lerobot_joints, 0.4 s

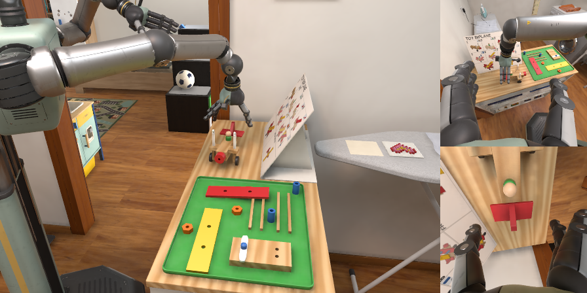R joints 98 -13 -124 34 -60 37 2, 697 64 127, 8 20 -98, -83 56 5, 125, tips 0 -70 147, 23 101 131, 0 73 147, -23 102 129. L joints 62 76 -14 141 -67 10 -155, 468 185 446, 63 -61 -48, -72 -69 -6, 126, tips 0 76 145, 23 -74 147, 0 -74 147, -23 -74 147. Torso joints 781. Base. Camera 289 -1081 659, 26 84 -47, 95 -30 -1
{"right_j1.pos": 97.7, "right_j2.pos": -12.8, "right_j3.pos": -123.9, "right_j4.pos": 34.0, "right_j5.pos": -60.5, "right_j6.pos": 36.5, "right_j7.pos": 1.9, "right_grip.pos": 99, "right_thumb_x.pos": 0.0, "right_thumb_y.pos": -70.3, "right_thumb_z.pos": 147.2, "right_index_x.pos": 23.0, "right_index_y.pos": 100.5, "right_index_z.pos": 131.1, "right_middle_x.pos": 0.0, "right_middle_y.pos": 72.6, "right_middle_z.pos": 147.3, "right_ring_x.pos": -23.0, "right_ring_y.pos": 102.5, "right_ring_z.pos": 129.2, "left_j1.pos": 62.0, "left_j2.pos": 75.8, "left_j3.pos": -14.5, "left_j4.pos": 141.1, "left_j5.pos": -67.4, "left_j6.pos": 9.7, "left_j7.pos": -154.7, "left_grip.pos": 100, "left_thumb_x.pos": 0.0, "left_thumb_y.pos": 75.8, "left_thumb_z.pos": 144.9, "left_index_x.pos": 23.0, "left_index_y.pos": -74.1, "left_index_z.pos": 146.5, "left_middle_x.pos": 0.0, "left_middle_y.pos": -74.1, "left_middle_z.pos": 146.5, "left_ring_x.pos": -23.0, "left_ring_y.pos": -74.1, "left_ring_z.pos": 146.5, "t1.pos": 780.8, "forward.pos": 0.0, "left.pos": 0.0, "turn_left.pos": 0.0}

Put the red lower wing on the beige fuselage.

{"right_j1.pos": 99.9, "right_j2.pos": -5.4, "right_j3.pos": -117.6, "right_j4.pos": 47.2, "right_j5.pos": -60.8, "right_j6.pos": 27.2, "right_j7.pos": 0.8, "right_grip.pos": 95, "right_thumb_x.pos": 0.0, "right_thumb_y.pos": -68.5, "right_thumb_z.pos": 145.1, "right_index_x.pos": 23.0, "right_index_y.pos": 103.1, "right_index_z.pos": 128.6, "right_middle_x.pos": 0.0, "right_middle_y.pos": 66.8, "right_middle_z.pos": 146.7, "right_ring_x.pos": -23.0, "right_ring_y.pos": 102.3, "right_ring_z.pos": 129.4, "left_j1.pos": 62.5, "left_j2.pos": 75.5, "left_j3.pos": -14.7, "left_j4.pos": 141.2, "left_j5.pos": -67.8, "left_j6.pos": 9.6, "left_j7.pos": -154.4, "left_grip.pos": 100, "left_thumb_x.pos": 0.0, "left_thumb_y.pos": 75.8, "left_thumb_z.pos": 144.9, "left_index_x.pos": 23.0, "left_index_y.pos": -74.1, "left_index_z.pos": 146.5, "left_middle_x.pos": 0.0, "left_middle_y.pos": -74.1, "left_middle_z.pos": 146.5, "left_ring_x.pos": -23.0, "left_ring_y.pos": -74.1, "left_ring_z.pos": 146.5, "t1.pos": 780.8, "forward.pos": 0.0, "left.pos": 0.1, "turn_left.pos": 0.0}
